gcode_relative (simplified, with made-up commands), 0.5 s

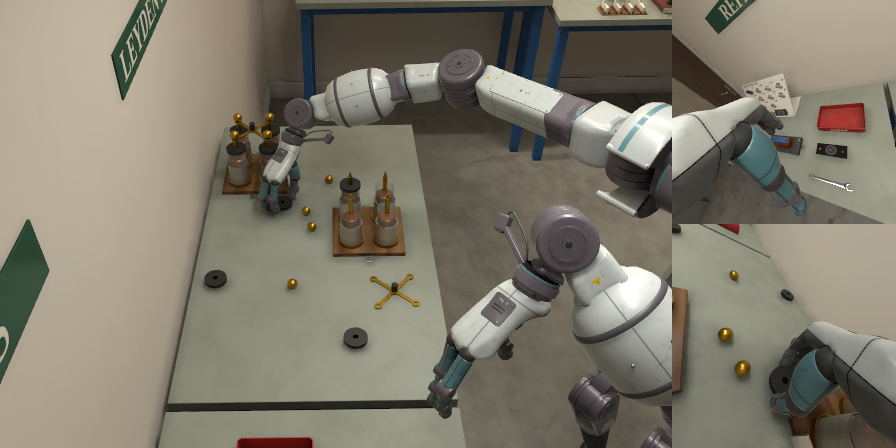R 507 -955 22, 0 0 -100, 98 19 0, 50, tips 21 21 153, 30 91 155, 6 92 154. L 777 -31 402, 0 0 -100, -100 0 0, 119, tips 22 14 152, 30 -130 154, 6 -130 154. Base. Camera 1322 352 1243, -46 -60 -65, -79 62 -1

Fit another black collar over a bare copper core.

T1 G91 G1 X0.0 Y-0.1 Z9.4 A0.0 B0.0 C0.0 S32.5
T1 M100 (thumb) 0.5 10.8 -2.4
T1 M100 (index) -0.4 -6.5 -1.5
T1 M100 (middle) -0.1 -3.6 -1.0
